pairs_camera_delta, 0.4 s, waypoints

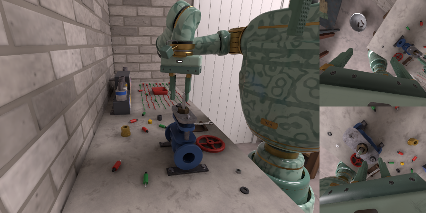R 61 -31 510, -1 94 35, -94 -12 32, 32. L 198 -81 155, 0 94 35, -48 -31 82, 110. Base. Camera 334, 0 -94 -35

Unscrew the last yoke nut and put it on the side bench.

R: position x=-1 y=+13 z=+5 rotation rx=+0.0 ry=+1.1 rz=+0.4 grip=-8 | base forward=+0 left=+0 turn_left=+0.0
